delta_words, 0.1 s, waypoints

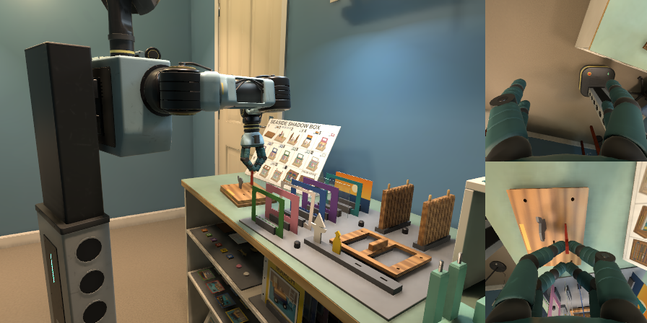R 47 273 1142, 7 99 -13, 93 -2 37, 0, tips 19 -7 131, 19 9 132, -19 5 130, -19 -6 130. L -389 71 1388, 0 100 0, 72 0 -70, 112, tips 19 66 131, 19 -66 131, -19 -66 131, -19 66 131. Base. Camera 1203, 0 21 98, 100 -2 0

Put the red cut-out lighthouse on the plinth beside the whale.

R down 4t500507497i500488495m500492496r500508496 L right 0 tipaway 0 B500500500
